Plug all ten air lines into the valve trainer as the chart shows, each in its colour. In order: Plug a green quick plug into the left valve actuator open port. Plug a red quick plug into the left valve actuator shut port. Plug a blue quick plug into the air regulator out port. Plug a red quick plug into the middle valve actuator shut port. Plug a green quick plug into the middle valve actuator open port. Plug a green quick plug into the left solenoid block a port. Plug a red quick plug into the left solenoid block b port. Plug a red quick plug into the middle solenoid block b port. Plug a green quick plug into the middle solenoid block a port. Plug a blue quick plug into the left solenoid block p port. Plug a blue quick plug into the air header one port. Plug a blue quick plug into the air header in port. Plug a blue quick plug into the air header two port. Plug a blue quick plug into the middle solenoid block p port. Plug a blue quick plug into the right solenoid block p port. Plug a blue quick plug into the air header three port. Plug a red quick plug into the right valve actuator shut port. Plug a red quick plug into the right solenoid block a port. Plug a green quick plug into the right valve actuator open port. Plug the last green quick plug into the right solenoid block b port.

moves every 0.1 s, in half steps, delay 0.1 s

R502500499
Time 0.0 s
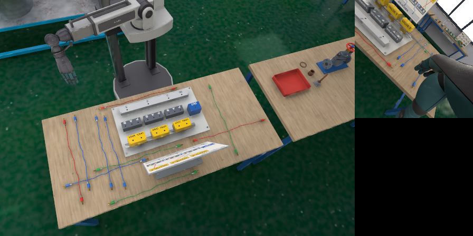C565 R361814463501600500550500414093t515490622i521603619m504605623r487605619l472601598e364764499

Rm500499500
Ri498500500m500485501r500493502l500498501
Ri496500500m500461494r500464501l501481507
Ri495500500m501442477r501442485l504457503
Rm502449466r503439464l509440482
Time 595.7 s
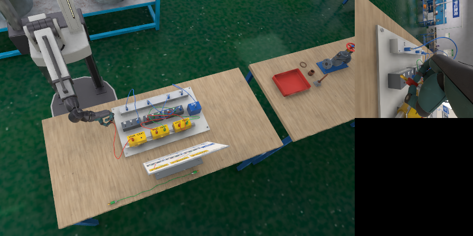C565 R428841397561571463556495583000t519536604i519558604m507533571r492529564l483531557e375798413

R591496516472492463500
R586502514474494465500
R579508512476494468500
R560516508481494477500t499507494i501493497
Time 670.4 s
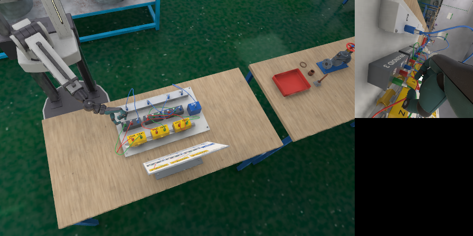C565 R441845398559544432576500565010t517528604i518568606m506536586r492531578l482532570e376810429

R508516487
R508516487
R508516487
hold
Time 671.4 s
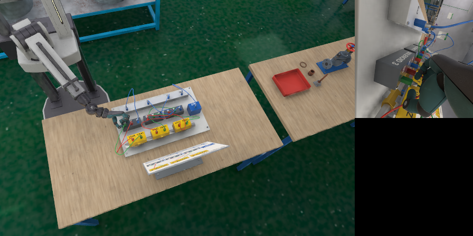C565 R444849395559544432576500565008t517529604i518567606m506536586r492531578l482532570e379813426

Ri501495499
Ri501495499
Rt500501500i501495499
Rt500502500i500495499
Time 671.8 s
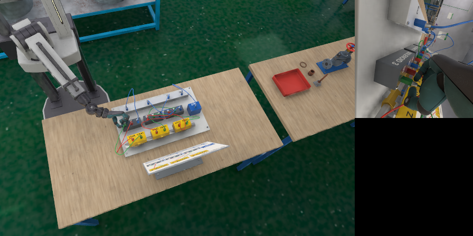C565 R444849395559544432576500565001t517533604i519561604m506536586r492531578l482532570e379813426

Rt500503500i500495499
Rt500504500i500499500
Rt500504500i500501500
Rt500501499i500499499
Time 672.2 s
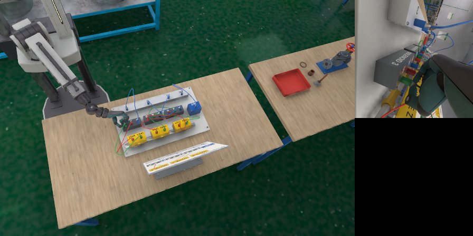C565 R444849395559544432576500565000t517536605i519558604m506536586r492531578l482532570e379813426

Rt501502497i501495497m500499499r500500498l501500499
Rt501505496i502491495m500498496r500499496l501499497
Rt501507495i502491494l502499496
Ri501492495m500498496r500499496l502499496
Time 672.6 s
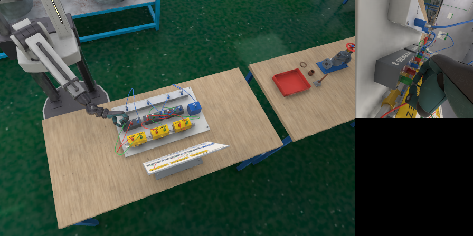C565 R444849395559544432576500565000t517536604i520557603m506535583r492531575l482531567e379813426

Rt501509495i501491495m500498496r500499496l502500496
Rm500499496r500499496l501500496
Rm500499496r500499496l501499496
Rm500499496r500499496l501499496
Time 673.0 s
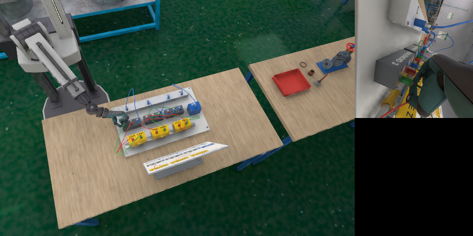C565 R444849395559543432576500565000t517537604i519556603m506533579r492529571l484531562e379813426

Rm500499496r500499496
R497504499m500499496r500499496l500500498
R497506499m500499496r500499496
R499510498
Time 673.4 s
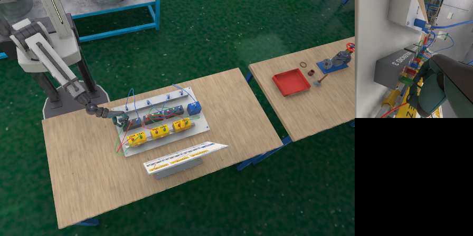C565 R444849395559543432576500565000t516537604i519556603m507532574r492528567l484530559e379814426

R499512496m500500497r500500497l500501499
hold
hold
R499502496t503508494m500501498r499501498
R499498496
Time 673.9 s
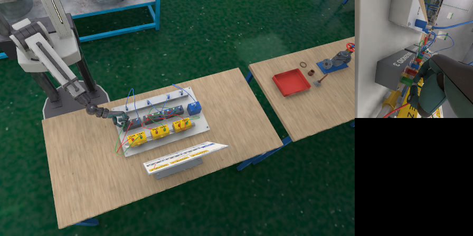C565 R444850395559544432576500565000t516537604i519556603m507532571r492528565l483531557e379814426

R499494496
R497492497
R497494499
Rt501509493i501493496r500500498
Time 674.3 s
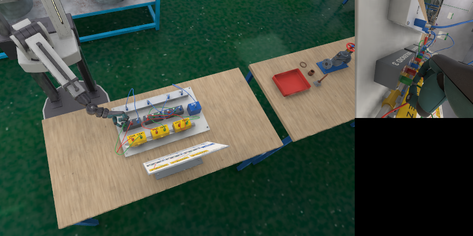C565 R444849395559544432576500565000t518537605i519556603m507533570r492529565l483531557e379813426

Rt501510494i502491495
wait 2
Rt500506496i501495497m500500503r500500502l500500502
Rt500500499i500503500m500502510r500500503l500501509
Rt499495499i499509501m500502511r499501509
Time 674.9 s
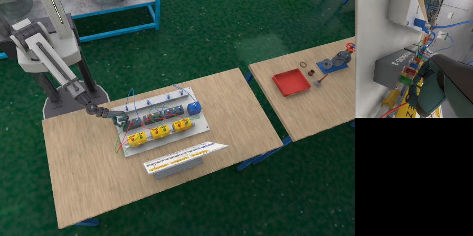C565 R444849395559543432576500565000t518537605i519556603m507533573r492529567l483531559e379813426

Rt499493501i499509502m500501507l500501511
Rm500501503l500501507
Rt500498500m500501503r500501503
Rr500501502
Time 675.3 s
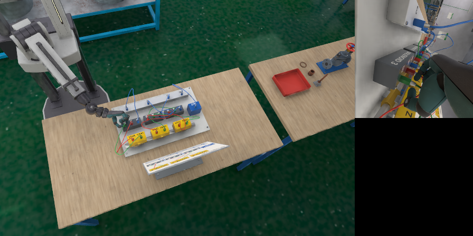C565 R444849395559543432576500565005t517530605i518565605m507535582r491530576l482532569e379813426

R497500499m500501503r500501502l500501502
R492496503i500499500m499501503l500501502
R489492510
R483484517m500501502
R478478523m500501502
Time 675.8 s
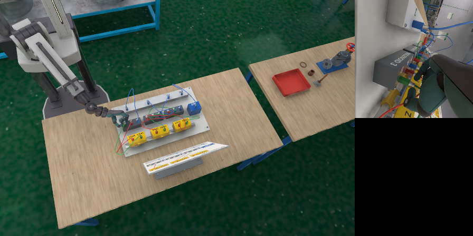C565 R442848397559544432576500565005t518531604i518564605m506536585r491531578l481532570e377811429

R473470527
R475466524m500500501
R484476514
hold
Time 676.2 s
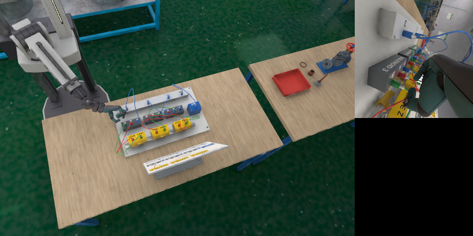C565 R437841403559543432576500565005t518531604i518564605m506536587r491531578l481532570e372806434

R499498498
hold
B499499500
B493498500
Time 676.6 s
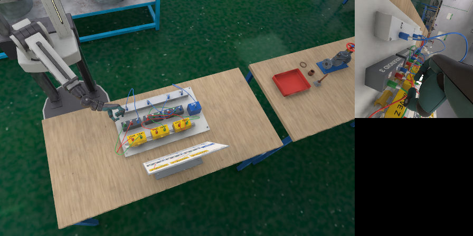C565 R437841403559544432576500565005t518531604i518564605m506536587r491531578l481532570e372806434

B481495500
B467491500
B456487500
B447485501
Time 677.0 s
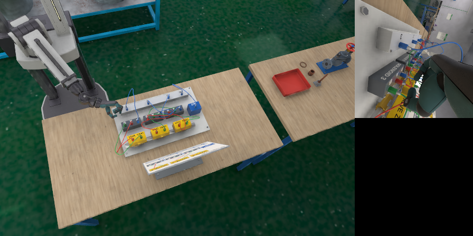C565 R430841413559544432576500565005t518531604i518564605m506536587r491531578l481532570e364806444

B442484501
B439483500
B441483500
B446485501
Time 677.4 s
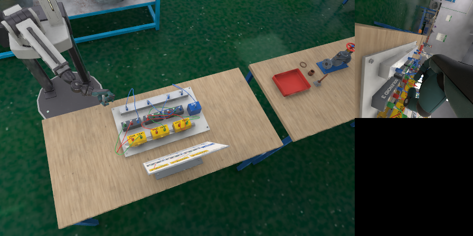C565 R414841434559543432576500565005t518531604i518564605m506536587r491531578l481532570e349806465

B455488501
B466491500
B479494500
hold
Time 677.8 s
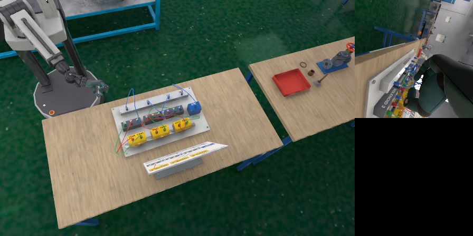C565 R405841447559543432576500565005t518531604i518564605m506536587r491531578l481532570e340806477

hold
hold
hold
hold
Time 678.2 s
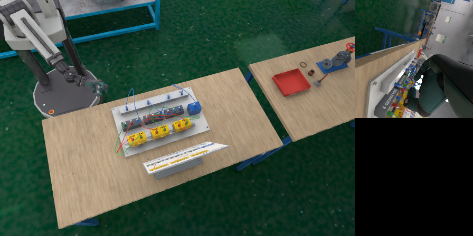C565 R405841447559544432576500565005t518531604i518564605m506536587r491531578l481532570e340806478

hold
hold
R504488499
R511474500
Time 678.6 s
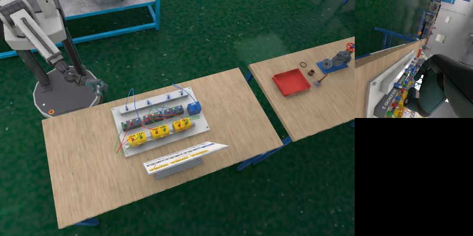C565 R406840447559544432576500565005t518531604i518564605m506536587r491531578l481532570e340805478

R520462503
R529456504
R538454499499500498500
R545458490
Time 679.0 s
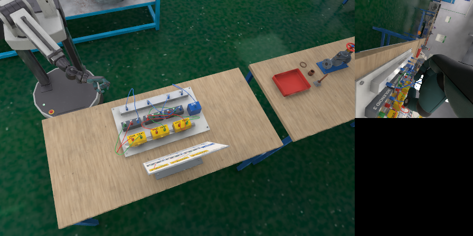C565 R412832448559543432576500565005t518531604i518564605m506536587r491531578l481532570e345798478

R546470479
R541484472499500498500
R534488475
R526490482
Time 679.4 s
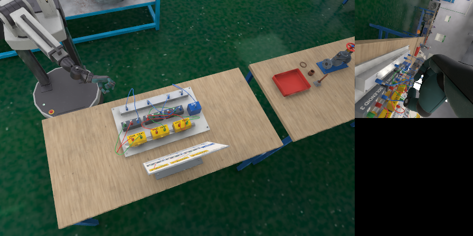C565 R421827443559543432576500565005t518531604i518564605m506536587r491531578l481532570e353795474

R513494489
hold
hold
hold
R491484499t500497500i499503500
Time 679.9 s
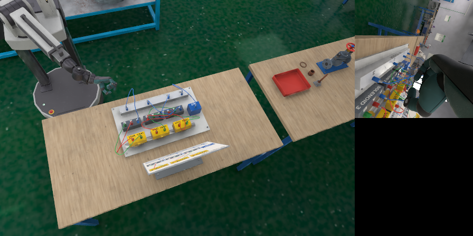C565 R422826442559543432576500565005t518531604i518564605m506536587r491531578l481532570e355795473

R480470499t500493501i499507500
R476464498t499491501i498510500
R478466497t499490502i499511500
R478464497t498489502i498511503
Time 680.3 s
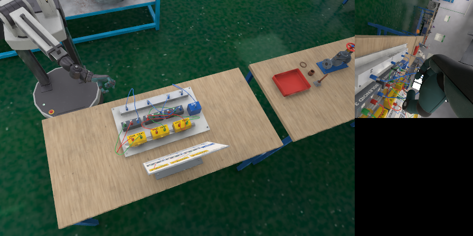C565 R419821442559543432576500565016t517523605i517572605m506536587r491531578l481532570e351790474

R480466497t498489506i498510508
R486478497t499492507i499507508
Rt499495505
hold
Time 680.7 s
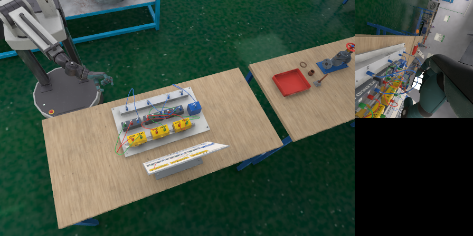C565 R416815442559543432576500565034t515511612i515584613m506536587r491531578l481532570e348786474

hold
hold
hold
hold
